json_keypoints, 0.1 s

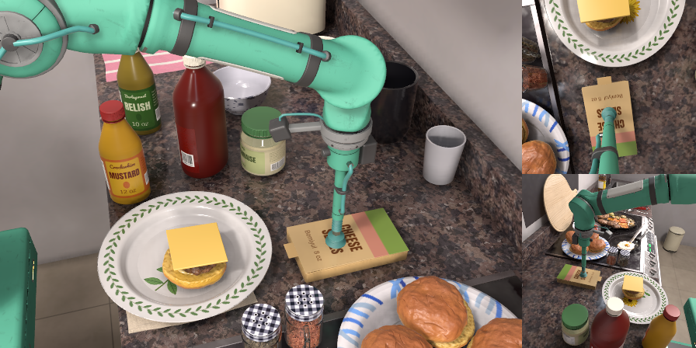R 680 -49 24, 0 0 -100, -1 100 0, 0. Camera 415 -636 704, 18 74 -65, 97 -26 -2
{"arm": {"points": [679.5, -48.9, 143.9, 680.0, -58.6, 23.9, 679.7, -38.6, 23.9]}}

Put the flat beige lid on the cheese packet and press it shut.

{"arm": {"points": [679.5, -49.0, 142.5, 680.2, -78.7, 22.4, 679.3, -18.7, 22.6]}}
